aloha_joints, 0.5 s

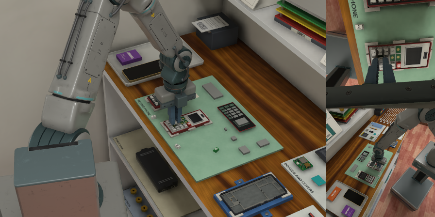R joints 33 38 -15 116 19 29 -79, 377 -325 44, 0 0 -100, 28 -96 0, 8. Torso joints 567. Base. Camera -818 -54 1094, 76 -15 -64, -19 -98 0
[0.580, 0.658, -0.269, 2.019, 0.338, 0.506, -1.379, 0.07, 0.567, 0.000, 0.000, 0.000]

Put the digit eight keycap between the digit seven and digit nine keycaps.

[0.586, 0.670, -0.262, 2.019, 0.344, 0.494, -1.381, 0.07, 0.567, 0.000, 0.000, 0.000]
